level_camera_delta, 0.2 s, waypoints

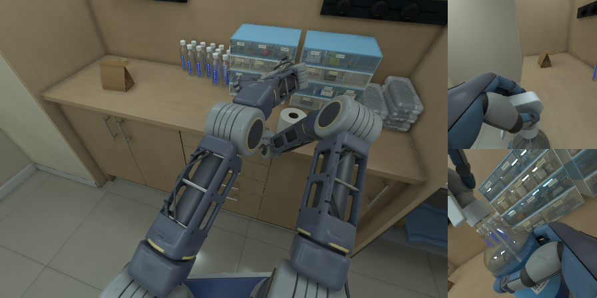R 71 543 726, -85 0 53, 53 0 85, 71, tips 13 -4 104, 18 80 106, 4 80 106, -10 80 102. L 71 417 728, -19 69 70, 98 18 9, 18, tips 13 -23 104, 18 -54 105, 4 -54 105, -11 -49 102. Camera 633, 0 72 69, 100 0 0

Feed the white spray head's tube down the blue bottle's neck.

R499500500500501500485t500530500i500488501m500492500r500495500 L500501500501500500485t502476491i499514495m500509496
